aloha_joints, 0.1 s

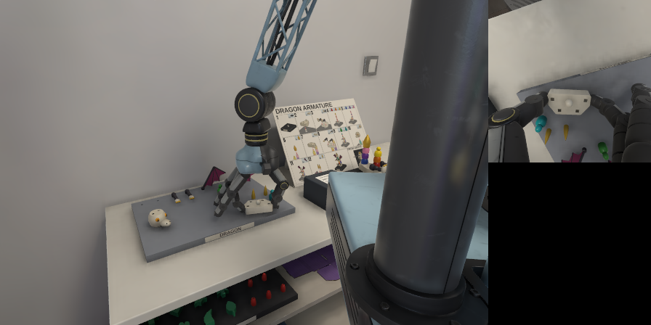R joints -28 37 21 124 -31 24 -35, 429 381 48, 0 0 -100, -32 95 0, 71, tips 0 -49 175, 30 113 166, 0 45 177, -30 111 168. Torso joints 516. Camera -233 291 409, 93 17 -34, 17 -98 -4
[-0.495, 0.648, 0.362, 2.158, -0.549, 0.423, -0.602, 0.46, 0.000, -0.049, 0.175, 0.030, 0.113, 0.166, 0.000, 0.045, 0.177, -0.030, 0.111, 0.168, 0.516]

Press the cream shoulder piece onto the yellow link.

[-0.443, 0.615, 0.395, 2.165, -0.532, 0.452, -0.646, 0.37, 0.000, -0.012, 0.166, 0.030, 0.105, 0.171, 0.000, -0.007, 0.156, -0.030, 0.103, 0.173, 0.516]
